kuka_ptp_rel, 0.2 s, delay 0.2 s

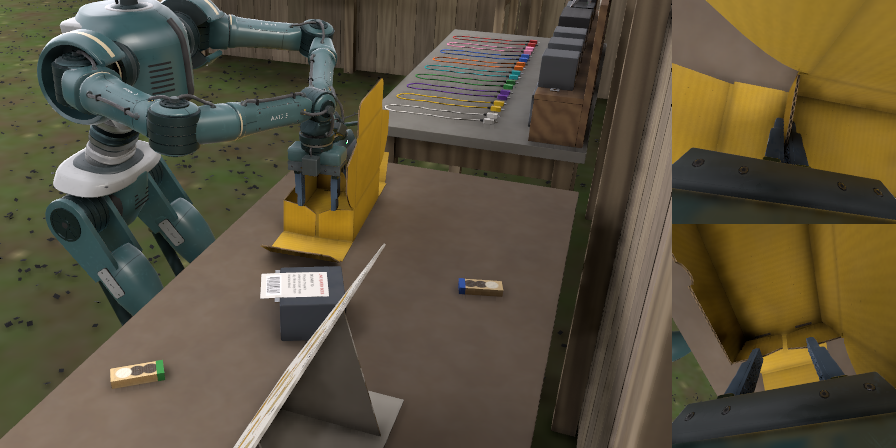R joints 87 29 -92 89 87 -86 -29, 497 -108 85, 2 0 -100, 100 0 2, 62. L joints 83 33 -103 104 54 -71 80, 513 117 27, 43 3 -90, 0 -100 -3, 4. Torso joints 353. Base. Camera 950 -1371 747, -27 84 -47, 95 32 1

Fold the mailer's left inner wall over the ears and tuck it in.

R: PTP_REL {A1 0.00, A2 -0.02, A3 0.00, A4 -0.05, A5 0.00, A6 0.00, A7 -0.03}
R: GRIP(62.4)
L: GRIP(0.4)
